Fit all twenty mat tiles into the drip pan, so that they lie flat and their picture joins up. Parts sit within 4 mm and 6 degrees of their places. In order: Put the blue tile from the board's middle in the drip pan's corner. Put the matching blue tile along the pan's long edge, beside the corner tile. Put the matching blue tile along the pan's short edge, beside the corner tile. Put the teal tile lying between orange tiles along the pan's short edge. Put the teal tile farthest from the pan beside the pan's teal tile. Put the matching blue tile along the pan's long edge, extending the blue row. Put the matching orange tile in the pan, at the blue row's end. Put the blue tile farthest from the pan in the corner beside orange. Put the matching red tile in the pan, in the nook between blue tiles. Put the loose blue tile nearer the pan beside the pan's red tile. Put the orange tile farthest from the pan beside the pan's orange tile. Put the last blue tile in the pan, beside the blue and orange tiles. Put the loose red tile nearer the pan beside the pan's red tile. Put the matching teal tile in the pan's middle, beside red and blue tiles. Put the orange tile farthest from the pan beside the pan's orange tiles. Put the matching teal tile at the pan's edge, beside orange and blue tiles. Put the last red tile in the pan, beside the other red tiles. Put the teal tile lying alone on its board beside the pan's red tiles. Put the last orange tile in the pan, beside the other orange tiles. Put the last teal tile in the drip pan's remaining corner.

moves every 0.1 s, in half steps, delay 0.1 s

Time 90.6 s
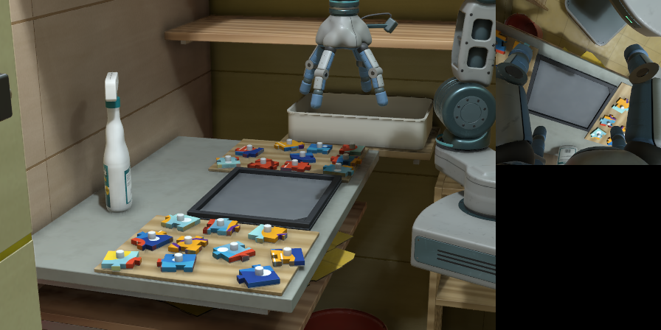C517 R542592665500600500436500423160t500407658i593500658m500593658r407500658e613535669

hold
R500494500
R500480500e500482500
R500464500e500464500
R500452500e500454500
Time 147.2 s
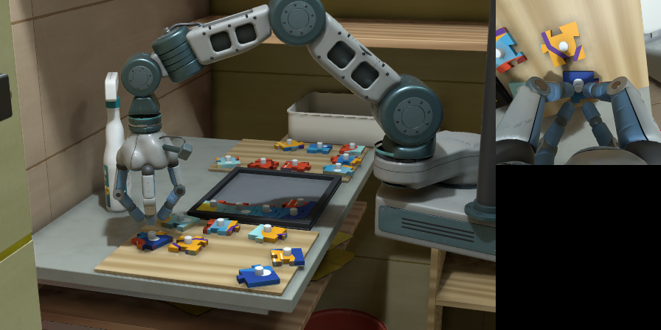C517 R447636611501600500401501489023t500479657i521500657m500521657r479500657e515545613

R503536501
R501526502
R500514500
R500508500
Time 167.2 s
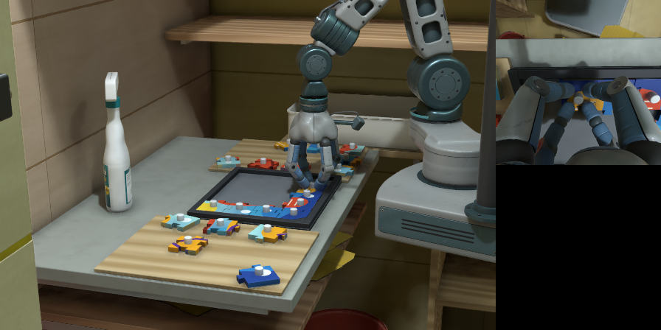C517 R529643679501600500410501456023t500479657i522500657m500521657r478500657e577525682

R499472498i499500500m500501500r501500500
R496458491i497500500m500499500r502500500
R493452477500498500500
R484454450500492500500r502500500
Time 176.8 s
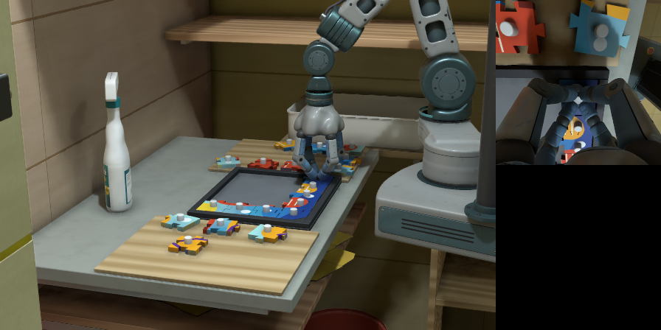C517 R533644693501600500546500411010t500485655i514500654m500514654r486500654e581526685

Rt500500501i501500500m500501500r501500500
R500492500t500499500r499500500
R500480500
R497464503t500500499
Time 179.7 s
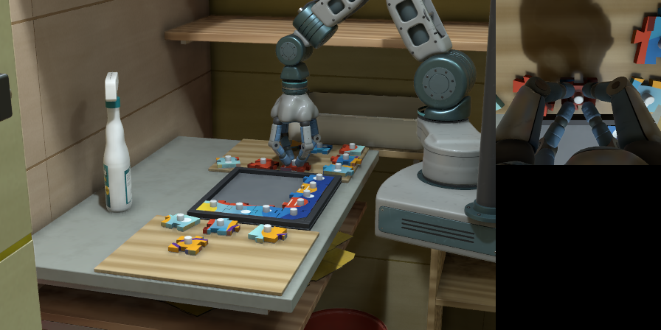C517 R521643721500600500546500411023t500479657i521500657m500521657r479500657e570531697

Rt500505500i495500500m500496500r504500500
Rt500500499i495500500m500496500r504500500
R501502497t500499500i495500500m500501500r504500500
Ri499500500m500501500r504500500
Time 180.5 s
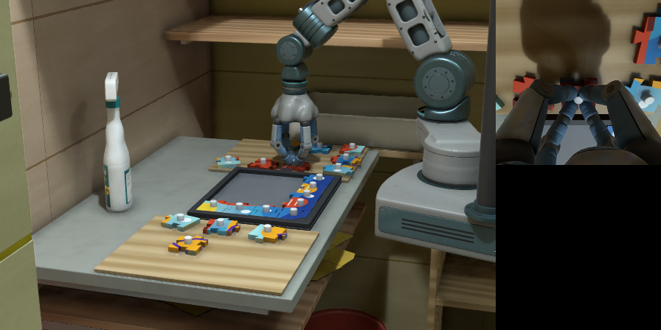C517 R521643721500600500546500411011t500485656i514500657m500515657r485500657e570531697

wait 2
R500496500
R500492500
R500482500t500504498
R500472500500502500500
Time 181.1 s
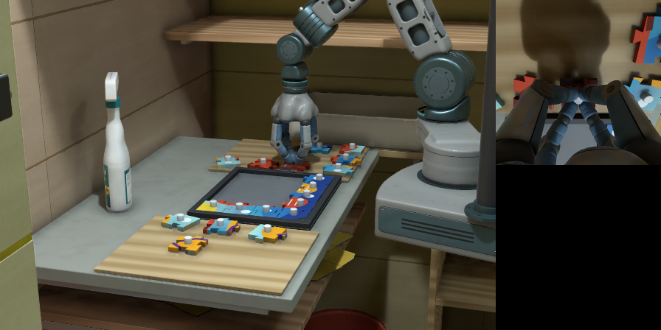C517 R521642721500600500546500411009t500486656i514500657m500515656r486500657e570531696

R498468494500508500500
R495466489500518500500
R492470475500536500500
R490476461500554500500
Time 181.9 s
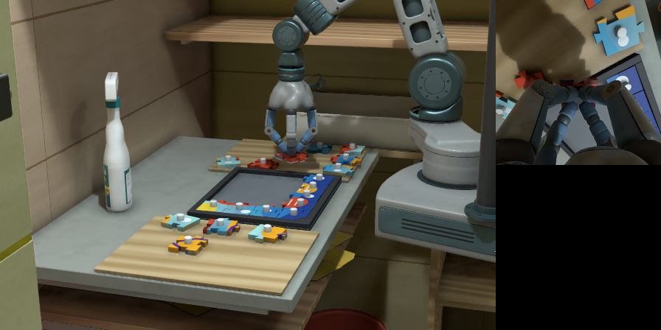C517 R518633708500600500486500401009t500486656i514500657m500515656r486500657e574527690

R484500440500588500500
R485500439500588500500
R483500438498588501500
R483500438498588501500
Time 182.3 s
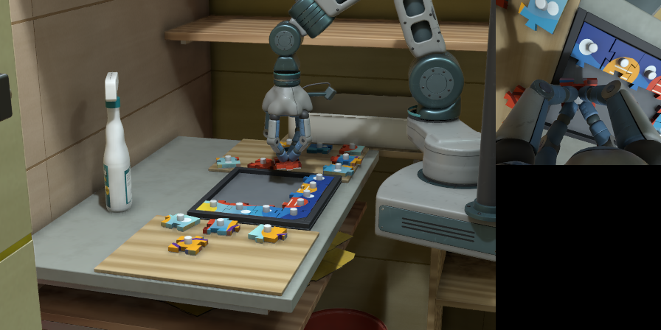C517 R515633695501600501430501429009t500486656i514500657m500515656r486500657e572526686

R487500438500590500500
R485500437500590500500
R483500438500588500500
R485500439500588500500
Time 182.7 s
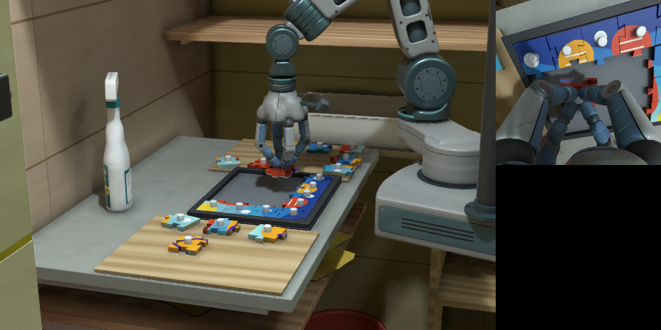C517 R512633682500600501401500484009t500486656i514500657m500515656r486500657e570525682

R485500439500588500500
R483500438500588500500
R483500438498588501500
R485502439498586501500
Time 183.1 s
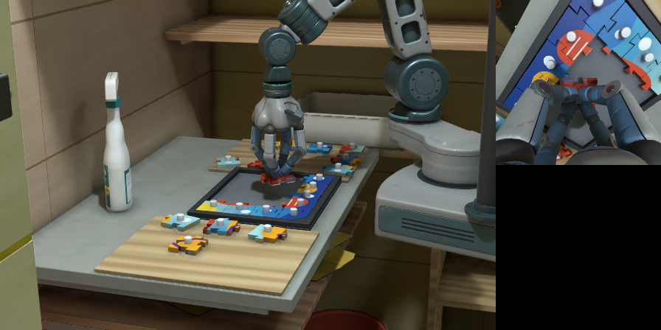C517 R509633669501600501411500546009t500486656i514500657m500515656r486500657e566525678

R486504445501580502500
R487508453500568500500
R491512467500546500500
R497512482498528501500
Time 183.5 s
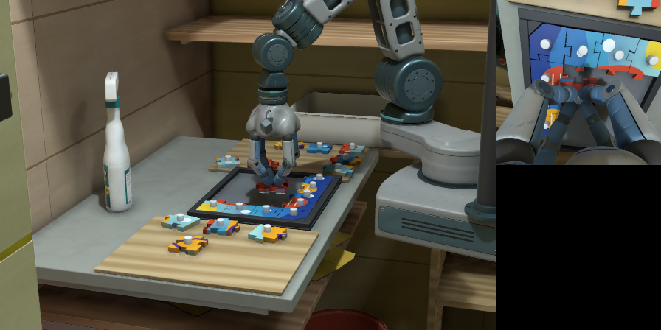C517 R506635658501600500446500584009t500486656i514500657m500515656r486500657e561525673

R501508491t500503498i489501494r511501494
R501504497500504500500
hold
Ri489501494r511501494
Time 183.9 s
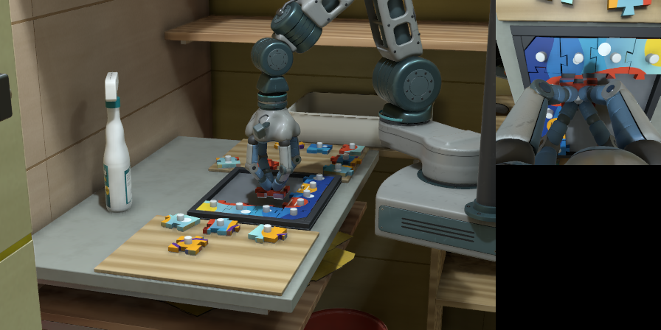C517 R506636656501600500454500589010t500486655i514500657m500515656r486500657e559525672

Rt500503499i489501495
R501506502i489501495
R501518502i489501494r511501494
R501522502500502500500i489501494r511501494
R500520500i489501494r511501494
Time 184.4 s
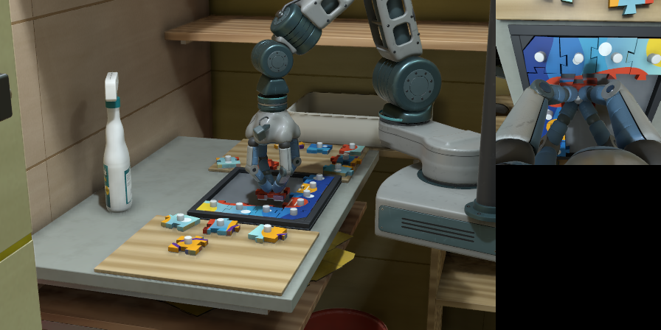C517 R506638657501600500454500589010t500486656i514500657m500515656r486500656e558525672

R500516500i489501494r511501494
R500514500i489501494r511501494
R500512500i489501494r511501494
R502510499i489501494r511501494e498506501
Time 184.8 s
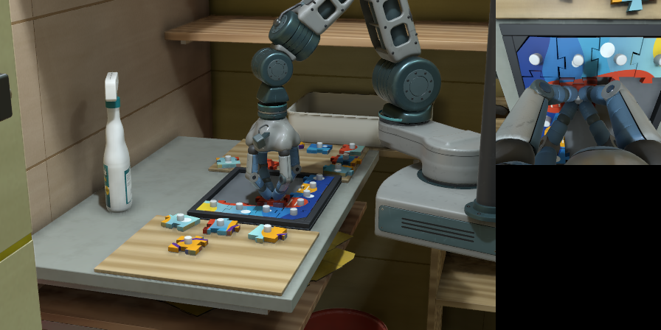C517 R506642657501600500454500589010t500486656i514500657m500515656r486500656e555526671

R500508500i489501494r511501494e499510503
Ri489501494r511501494e501504502
Ri489501494r511501494
Ri489501494r511501494
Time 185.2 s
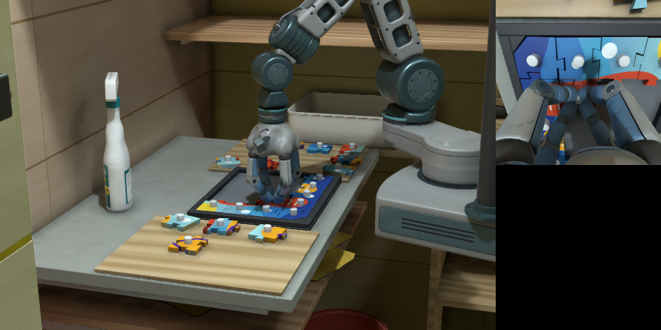C517 R506643657501600500454500589010t500486656i514500657m500515656r486500657e555528671

Ri489501494r511501494
Ri492501496m500492496r508501496
Rt500501500i497500499m500497499r503500499
Rt500499500i501500500m500501500r499500500
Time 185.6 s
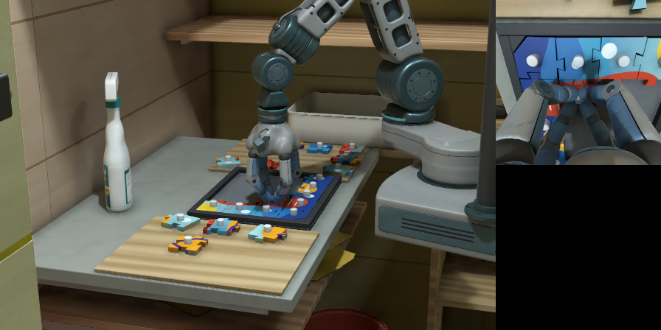C517 R506643657501600500454500589010t500486656i514500657m500515656r485500657e555527671

Rt500497500i503500500m500503500r497500500
Rt500496500i504500500m500504500r496500500
hold
Rt500499500i502500500
hold
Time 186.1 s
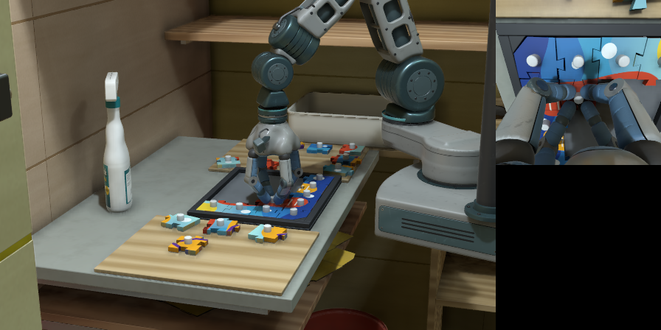C517 R506643657501600500454500589019t500482656i518500657m500519657r481500657e555527671

R500498500
R500486500
R501472502t500499500i502500500r499500500
R506458508500506500500t500498501i503500500m500501500
R513452521500512500500r498500500
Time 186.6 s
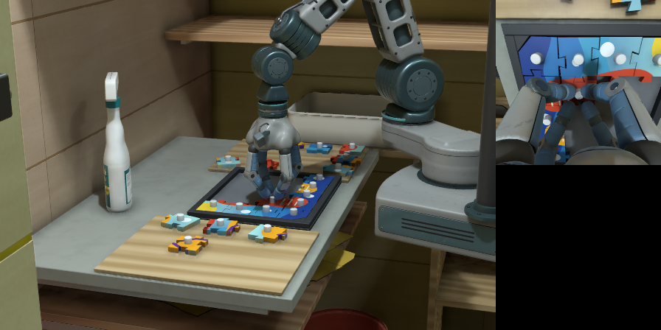C517 R506640657500600500455500589019t500481656i519500657m500520657r480500657e557527672

R527456543500526500500t500498501m500502500
R543466567500540500500
R555478585500554500500
R564488597500560500500
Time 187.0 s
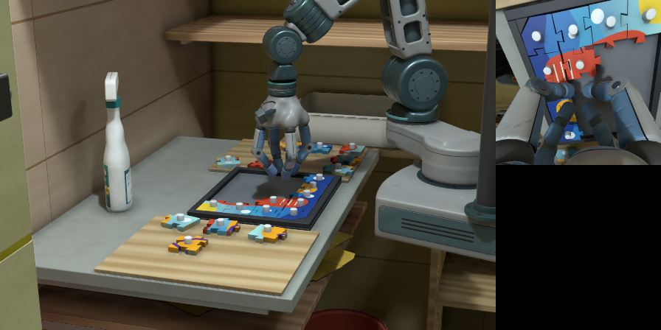C517 R513631667500600500475500597023t500479657i521500657m500521657r479500657e568524677

R566496602502562499500
R566500602502564499500
R564500603499564498500
R564500603499564498500
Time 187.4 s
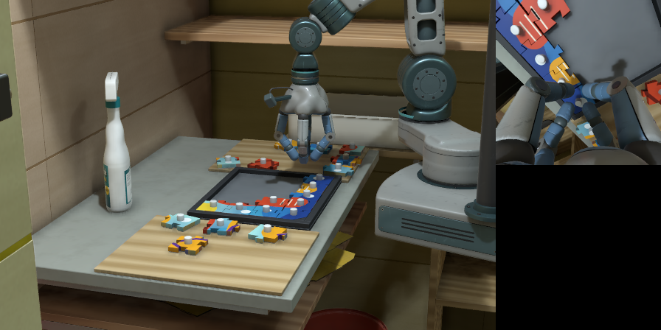C517 R526630689500600500521500598023t500479657i521500657m500522657r479500657e583523682

R566500602502564499500
R566500602502562499500
R566500602502562499500
R564500601502562499500
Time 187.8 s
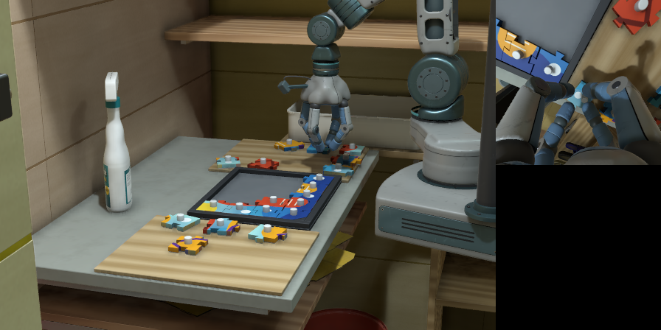C517 R539630711500600499562500578023t500479657i521500657m500522657r479500657e591523684

R558500593502556499500e516504524
R550502579502548499500
R536504555502534499500
R519504529502520499500
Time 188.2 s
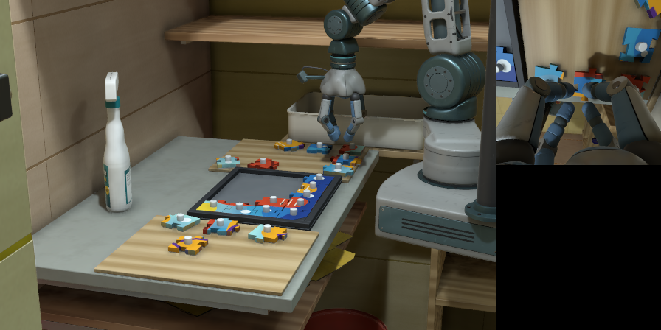C517 R551631729500600500587500549023t500479657i521500657m500522657r479500657e594524689

R507502512
hold
R500500500500500500500
hold
hold
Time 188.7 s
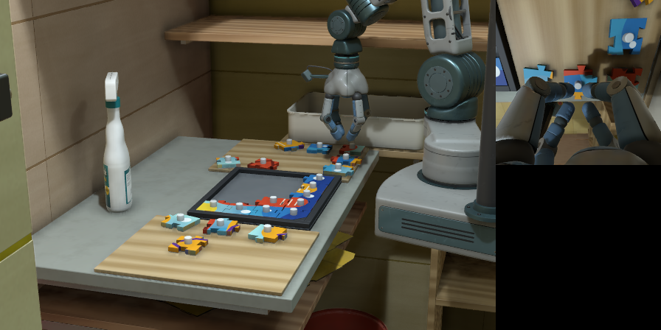C517 R552631732501600500590500544023t500479657i521500657m500522657r479500657e594524691

R502518499
R501536497
R501548497
R501546497
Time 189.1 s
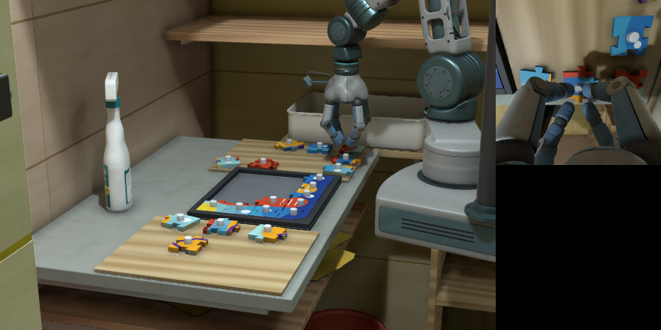C517 R552636731501600500590499544023t500479657i521500657m500522657r479500657e592524692

R502536499
R500524500
R500514500
R500508500
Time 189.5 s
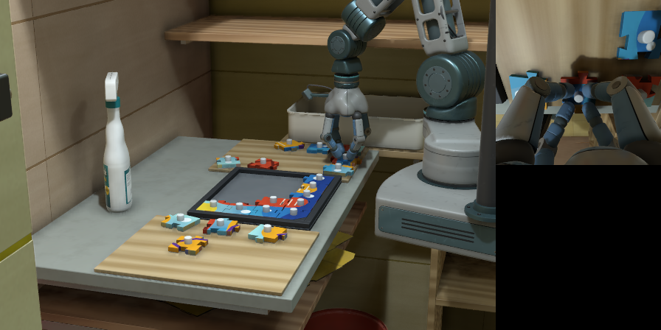C517 R552643731501600500590499544023t500479657i521500657m500522657r479500657e588526696

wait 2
Rt500504500i496500500m500496500r504500500
hold
Rt500504500m500496500r504500500
Rt500504500i496500500m500496500r504500500
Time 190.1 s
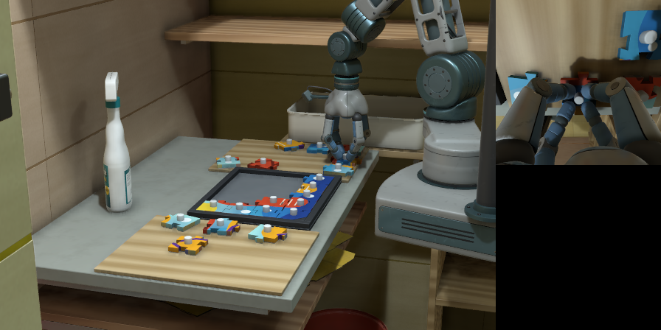C517 R552643731500600500590500544018t500482657i519500657m500519657r481500657e587526696

Rt500504500i496500500m500496500r504500500
Rt500504500i496500500m500496500r504500500
Rt500501500i501500500m500501500r502500500
Rt500502499i496500498m500495498r504500498
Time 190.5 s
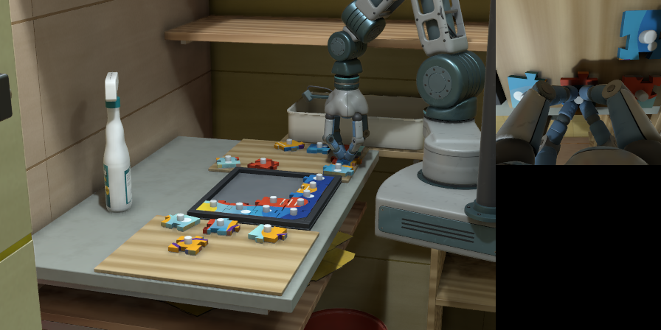C517 R552643731501600500590499544010t500487657i515500657m500516657r486500657e588526696

Rt500505497i491500495m500491495r509500495
Rt500507495i488500493m500487493r512500493
Rt500507496i489500494r511500494
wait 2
R500496500
R500490500
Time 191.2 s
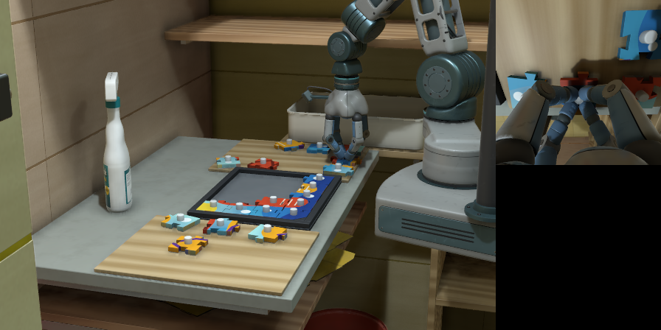C517 R552643731501600500590499544009t500487656i514500656m500515657r486500657e587526696

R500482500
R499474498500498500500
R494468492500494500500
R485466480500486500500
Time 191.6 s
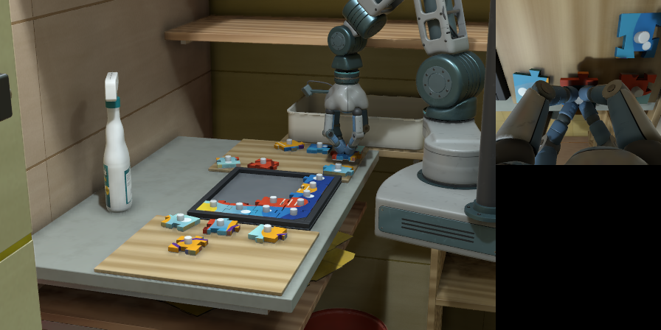C517 R552639731500600500589500545009t500487656i514500656m500515657r486500657e589525694

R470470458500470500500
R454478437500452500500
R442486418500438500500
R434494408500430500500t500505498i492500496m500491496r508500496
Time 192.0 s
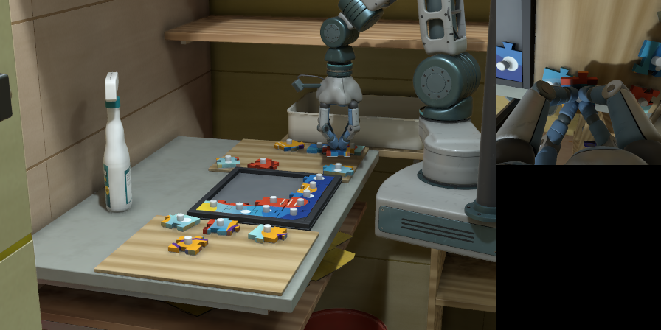C517 R545634721500600501575499566007t500488656i513500656m500514656r487500656e591524689

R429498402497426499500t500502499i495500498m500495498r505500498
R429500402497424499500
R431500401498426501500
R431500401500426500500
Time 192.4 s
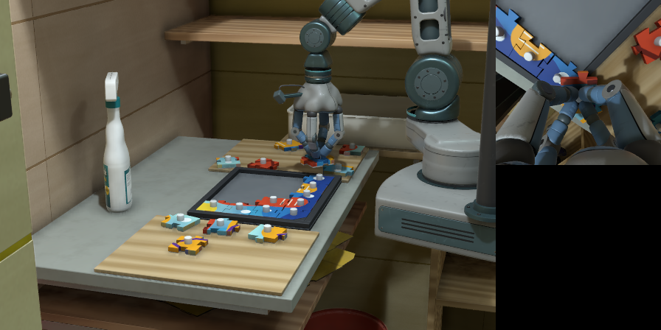C517 R531633700501600500530499595008t500487656i514500656m500515657r487500657e586523685

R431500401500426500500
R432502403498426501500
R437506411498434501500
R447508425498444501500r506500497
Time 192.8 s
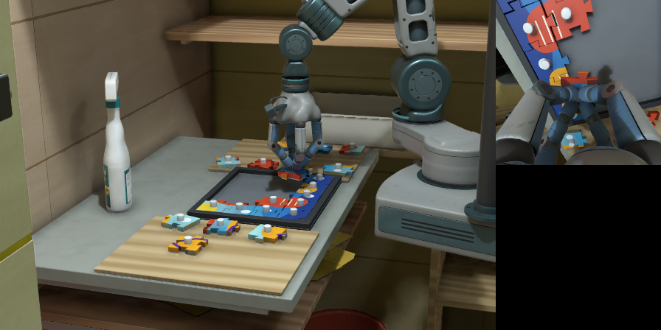C517 R518633680500600501478500597008t500487656i514500656m500515657r487500657e575523681

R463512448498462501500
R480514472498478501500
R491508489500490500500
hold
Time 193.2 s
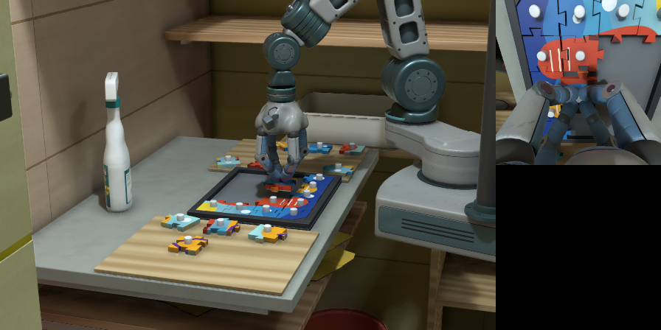C517 R511636670500600500454500589008t500487656i514500656m500515657r487500657e566524677

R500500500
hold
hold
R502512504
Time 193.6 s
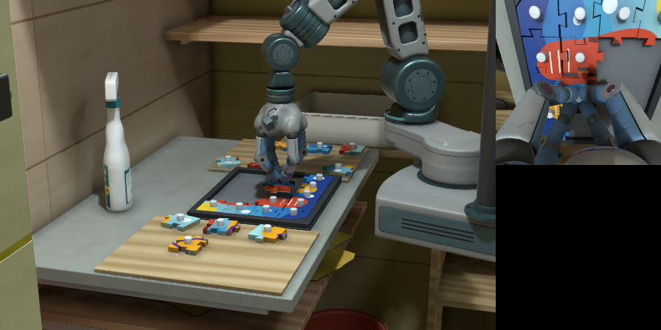C517 R511636670501600500454500589008t500487656i514500656m500515657r487500657e565525677

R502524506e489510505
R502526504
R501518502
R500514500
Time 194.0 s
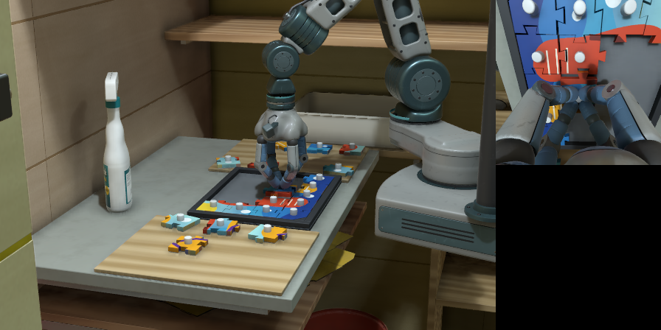C517 R511640671501600500454500589008t500487656i514500656m500515657r487500657e563526677

R500514500
R502512499m501494497
R500510500
hold
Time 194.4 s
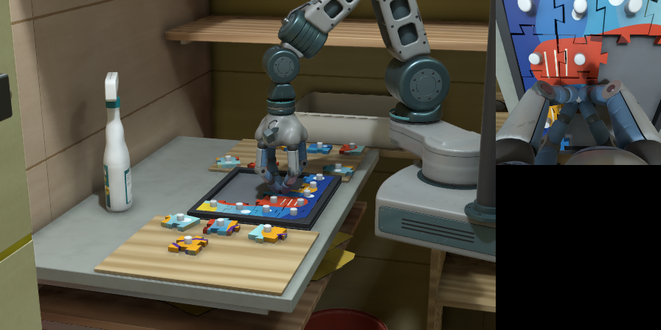C517 R511643670501600500454500589008t500487656i514500656m500514657r487500657e561527677

hold
R500486500
R500466500
R500462500
R500474500
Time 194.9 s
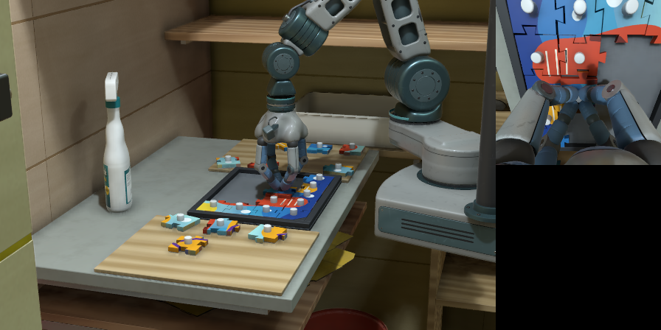C517 R511640670501600500454500589008t500487656i514500656m500514656r487500657e564526677

R500488500
R500496500
hold
hold
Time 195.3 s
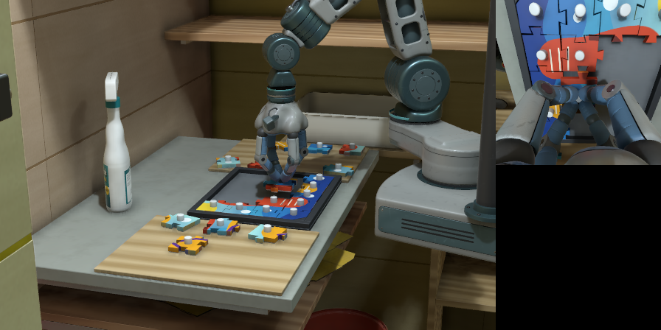C517 R511636671501600500454500589008t500487656i514500656m500514656r487500657e566525678

R497512499
R499524498i495499498m501495498r506499497
R500526500
R500518500
